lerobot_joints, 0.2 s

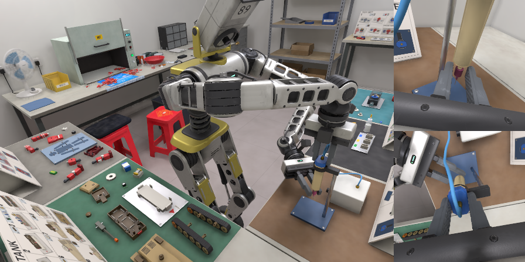R joints 108 22 -106 82 -72 84 -34, 494 -90 222, 0 0 -100, 100 0 0, 27. L joints 69 20 -114 97 -38 -46 -64, 490 -88 91, 73 -67 -18, -68 -74 0, 21. Torso joints 422. Base. Camera 616 -723 669, -60 62 -51, 75 66 -8
{"right_j1.pos": 108.4, "right_j2.pos": 22.4, "right_j3.pos": -106.5, "right_j4.pos": 82.2, "right_j5.pos": -71.8, "right_j6.pos": 83.7, "right_j7.pos": -33.6, "right_grip.pos": 24, "left_j1.pos": 68.7, "left_j2.pos": 19.7, "left_j3.pos": -113.6, "left_j4.pos": 97.5, "left_j5.pos": -37.8, "left_j6.pos": -46.0, "left_j7.pos": -63.5, "left_grip.pos": 19, "t1.pos": 421.5, "forward.pos": 0.0, "left.pos": 0.0, "turn_left.pos": 0.0}

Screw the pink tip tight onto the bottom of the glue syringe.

{"right_j1.pos": 108.3, "right_j2.pos": 22.4, "right_j3.pos": -106.5, "right_j4.pos": 82.2, "right_j5.pos": -71.9, "right_j6.pos": 83.6, "right_j7.pos": -33.6, "right_grip.pos": 0, "left_j1.pos": 68.7, "left_j2.pos": 24.0, "left_j3.pos": -111.1, "left_j4.pos": 93.6, "left_j5.pos": -55.4, "left_j6.pos": -28.1, "left_j7.pos": -50.4, "left_grip.pos": 19, "t1.pos": 421.4, "forward.pos": 0.0, "left.pos": 0.0, "turn_left.pos": 0.0}
